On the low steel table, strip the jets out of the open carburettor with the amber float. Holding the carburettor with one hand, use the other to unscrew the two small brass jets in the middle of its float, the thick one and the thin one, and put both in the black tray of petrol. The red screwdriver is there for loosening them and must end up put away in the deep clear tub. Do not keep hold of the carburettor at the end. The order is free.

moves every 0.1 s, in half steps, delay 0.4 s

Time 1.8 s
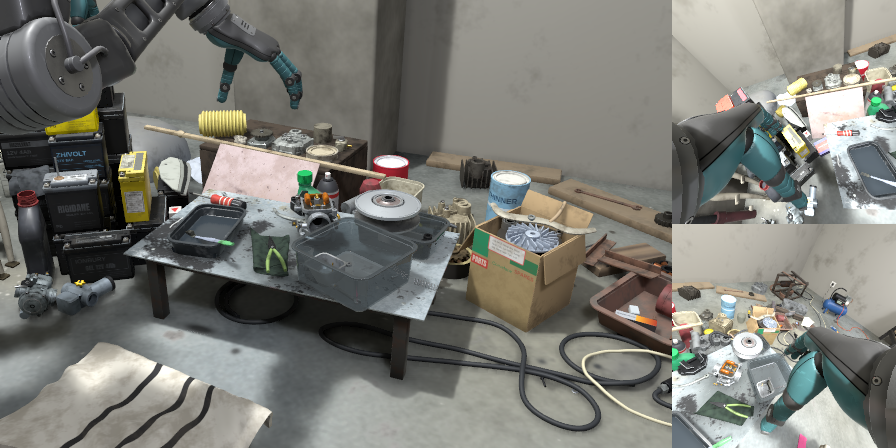C527 R469574505501599515600499499096t515488623i521606624m504606625r487607622e424541409 L389566547513598487500487401096t515512623i521394624m504394625r487393622e307551490

hold
B500500495
B500500484
B500500468
B500500452
B500500440
B500500433
B500500429
B500500430
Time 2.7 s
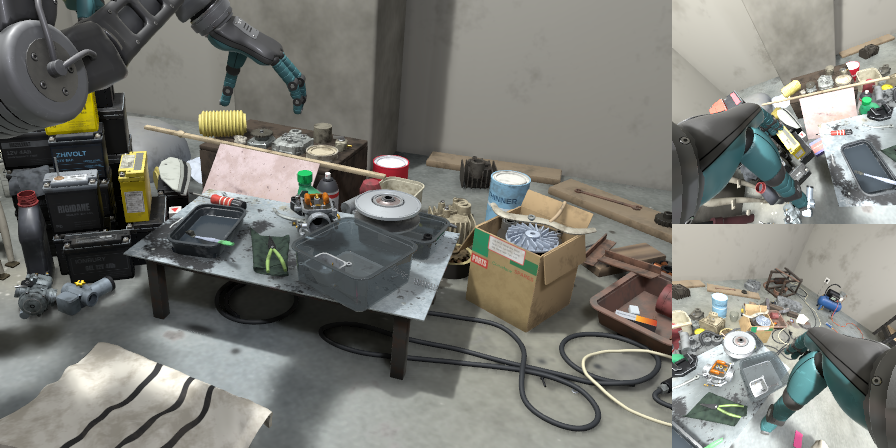C527 R473574494502599515600499491096t515488623i521606624m504606625r487607622e420541402 L397566544512598486491487401096t515512623i521394624m504394625r487393622e310551494

B500500435
B500500445
B500500457
B500500472
B500500487
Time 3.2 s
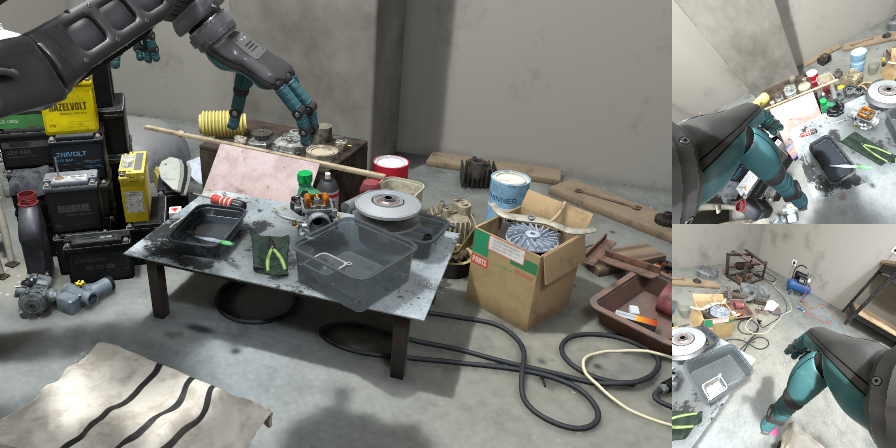C527 R478574462506599514594499466096t515488623i521606624m504606625r487607622e404541386 L416566528508598484467487406096t515512623i521394624m504394625r487393622e320551502

B504502493
B510504486
B517508472
B524512459
B531516449
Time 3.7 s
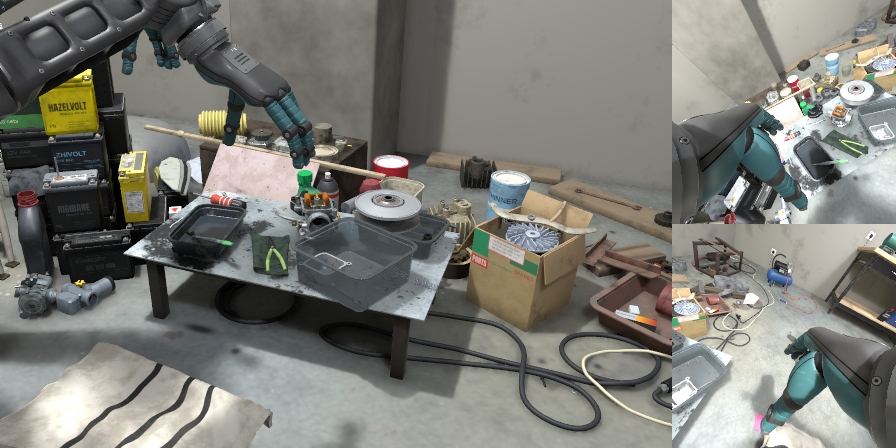C527 R477574449507599513590499457096t515488623i521606624m504606625r487607622e397541382 L423566521507598483458487410096t515512623i521394624m504394625r487393622e325551505

B536520440
B539524433
B542528427
B543532423
B542535421
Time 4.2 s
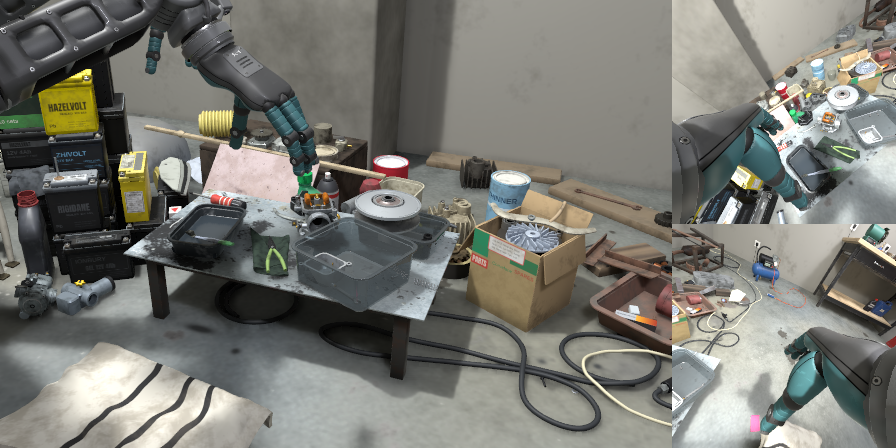C527 R480574443509599512583499444096t515488623i521606624m504606625r487607622e389541389 L437566523504598482445487418096t515512623i521394624m504394625r487393622e338551522

B540538421
B537539423
B533539427
B527537432
B522534439
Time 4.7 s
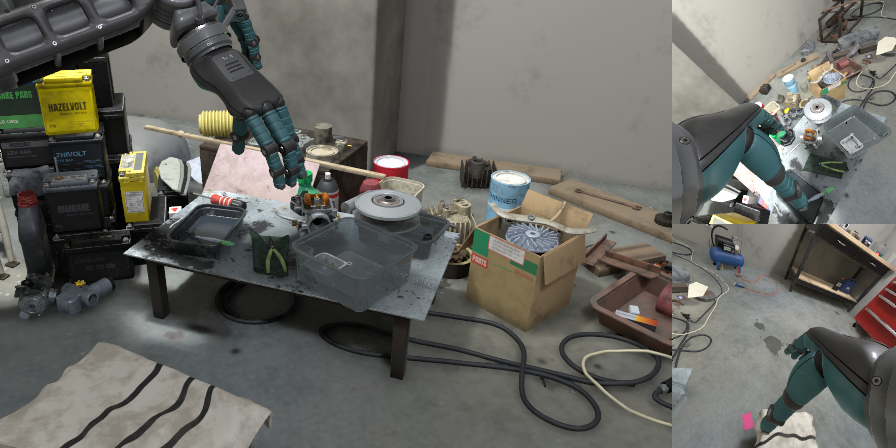C527 R477574436512599509564499423096t515488623i521606624m504606625r487607622e374541409 L458566525499598482424488436096t515512623i521394624m504394625r487393622e362551551

B518530448
B513525459
B509518470
B505511481
hold
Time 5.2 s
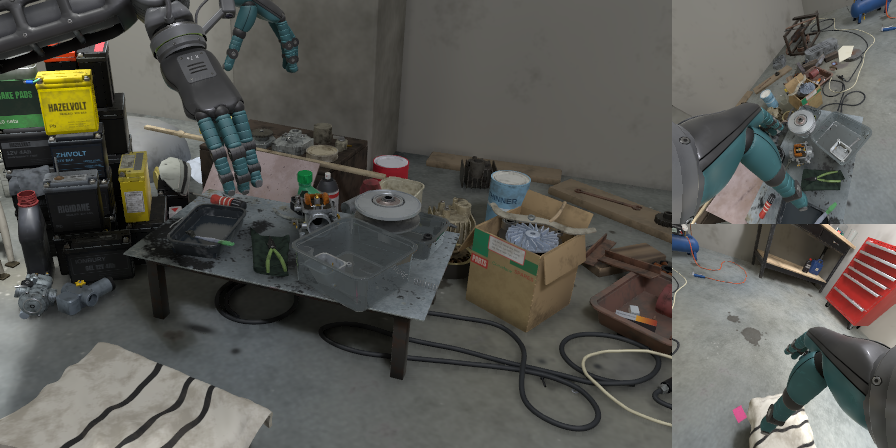C527 R466574433514599506543500410096t515488623i521606624m504606625r487607622e361541431 L470566524495598483411487457096t515512623i521394624m504394625r487393622e383551572

hold
hold
hold
hold
hold
